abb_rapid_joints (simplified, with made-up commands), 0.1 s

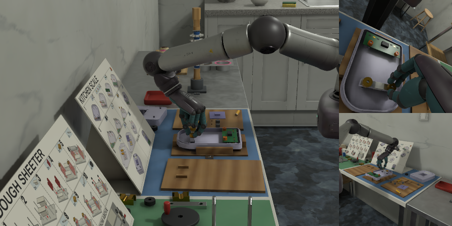R joints -45 70 -55 62 -127 -108 -2, 515 198 57, 2 -1 -100, -100 5 -2, 8, tips 15 34 124, 24 56 126, 6 58 125, -10 43 56, -22 41 51. Torso joints 638. Base. Camera 60 1636 641, 33 -89 -33, -94 -34 -2
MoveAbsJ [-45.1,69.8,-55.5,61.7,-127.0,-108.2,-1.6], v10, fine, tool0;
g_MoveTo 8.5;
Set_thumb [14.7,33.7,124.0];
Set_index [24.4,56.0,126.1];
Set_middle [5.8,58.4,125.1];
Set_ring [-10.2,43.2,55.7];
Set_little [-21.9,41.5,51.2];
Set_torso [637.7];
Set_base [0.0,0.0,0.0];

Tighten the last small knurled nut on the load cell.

MoveAbsJ [-41.9,64.8,-52.8,71.3,-113.7,-100.9,23.9], v400, fine, tool0;
g_MoveTo 0.0;
Set_thumb [18.9,43.5,121.2];
Set_index [23.0,49.6,123.9];
Set_middle [6.3,52.3,122.4];
Set_ring [-10.3,43.5,55.4];
Set_little [-21.3,40.7,51.4];
Set_torso [636.8];
Set_base [0.1,0.1,0.0];
